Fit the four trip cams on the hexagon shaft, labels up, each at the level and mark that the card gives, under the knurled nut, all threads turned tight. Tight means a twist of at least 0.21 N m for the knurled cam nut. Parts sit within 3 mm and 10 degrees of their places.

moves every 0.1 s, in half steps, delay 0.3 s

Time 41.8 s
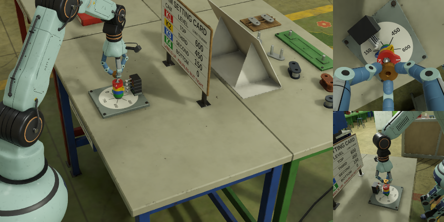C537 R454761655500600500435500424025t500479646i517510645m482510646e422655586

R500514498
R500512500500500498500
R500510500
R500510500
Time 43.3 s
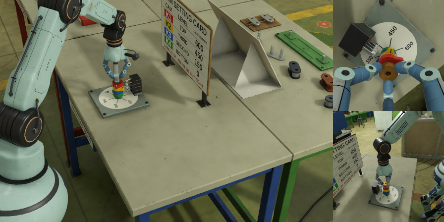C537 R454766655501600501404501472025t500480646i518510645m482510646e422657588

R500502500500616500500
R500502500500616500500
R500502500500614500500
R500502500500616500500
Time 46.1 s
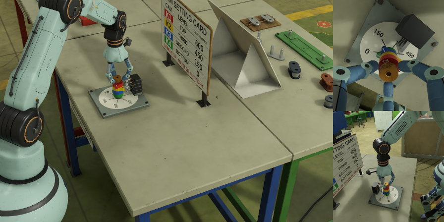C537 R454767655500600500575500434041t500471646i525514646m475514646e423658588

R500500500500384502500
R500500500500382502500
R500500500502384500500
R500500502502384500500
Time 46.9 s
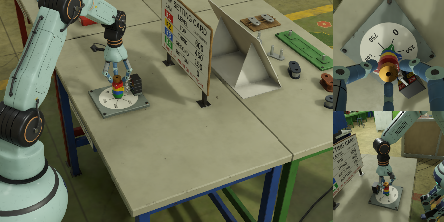C537 R454767656500600500557500582042t500471647i525515647m475515647e423658589

R500500500500384500500
R500500500500384500500
R500500500500384500500
R500500500500384500500
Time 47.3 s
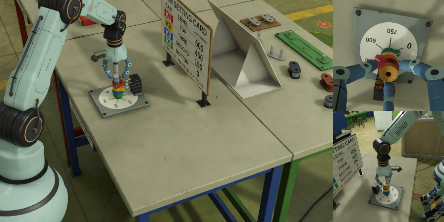C537 R454767655500600500472500596042t500471647i525515647m475515647e422658589

R500500500500384500500
R500500500500384500500
R500500500500384500500
R500500500500384500500t500507500i495496500m506497500
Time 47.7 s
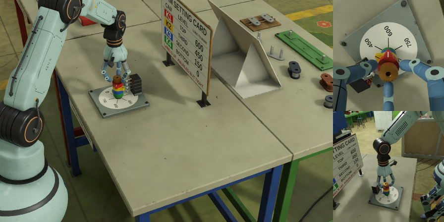C537 R454767655501600500408501539042t500471647i525515647m475515647e422658588

R500500500502386500500t500503499i497498499m504498499
R500500500502392502500t500510496i487492495m513492495
R500500500500432500500t500505500i495497500m505497500
Rt500503501i500500501
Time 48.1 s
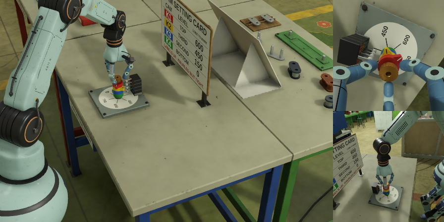C537 R454767656501600501418501443035t500475647i522513647m478513647e422658588

R500500500t500503499i495496498m506497498
Rt500511494i483489490m517491490
R500502500500508500500t500513493i481488489m520490488
R500500500500550500500t500512494i483490490m518491490
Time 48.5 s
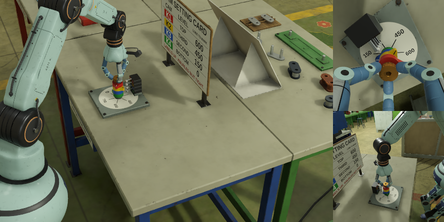C537 R454767656500600501438501422029t500478647i520512647m481511647e422658588

R500500500500594500500i482490490
R500500500500612500500t500513494i480490489m518489489
R500500500500616500500t500515492i478489487m521488487
R500500500498618500500t500518491i476487485m523487485
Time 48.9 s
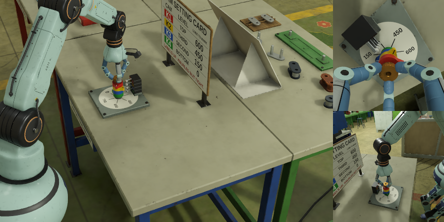C537 R454767656500600501420501441025t500479645i519510645m483510645e422658588

R500500500498616500500
R500500498500616500500i476487485m524487484
R500500498500618500500
R500500498500618500500
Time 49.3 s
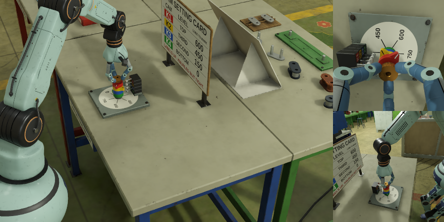C537 R454767656501600500403501524025t500479645i518510645m483510645e422658589

R500498498500616500500
R498498500500616500500
R498500500500618500500
R498500500500616500500
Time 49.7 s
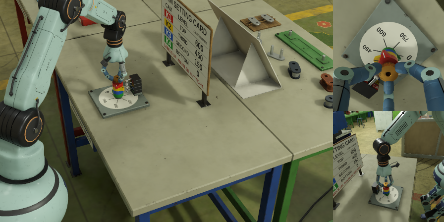C537 R454767656501600500468500595025t500479645i518510645m483510645e422658589

R498498500500616502500
R498498500500616502500
R498500500500618500500
R498500500498616500500
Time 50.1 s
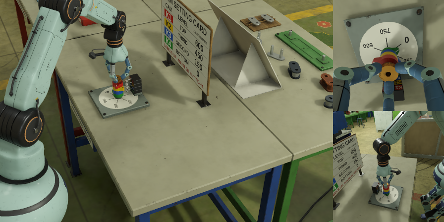C537 R454767655500600500544500590025t500479645i518510645m483510645e423658589

R498498502498616500500
R498498502500616500500
R498500502500618498500
R500500502500616500500
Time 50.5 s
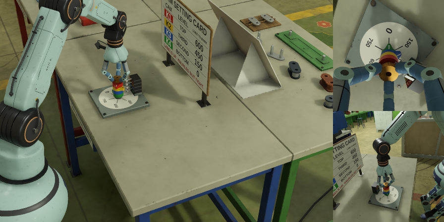C537 R454767655499600499599501511025t500479645i518510645m483510645e423658589

R500498502500616500500
R500498502500616500500
R500500502500618500500t500513494i481491490m518489490
R500500502500618500500t500504498i493497497m506496497
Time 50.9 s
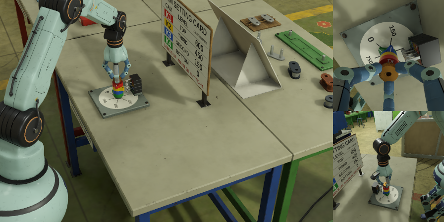C537 R454767655499600500571501430025t500479645i518510645m483510645e423658589

R500500500498600500500t500499500i501500500m499500500
R500500500498518500500t500497500i503501500m498502500
R500500500500430500500t500496500i503502500m497502500
R500500500502390500500
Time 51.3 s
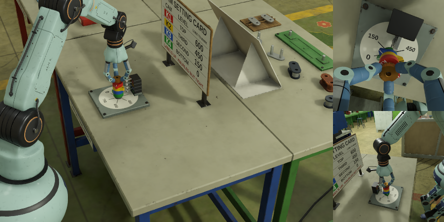C537 R454767655499600500495500400027t500478645i519511645m482511646e423658588

R500500500502384500500t500499500
R500500500500384500500t500499500i502501500m497501500
R500500500500384500500t500498501i502501501m497501501
R500500500502384500500t500497501i502501501m497501501
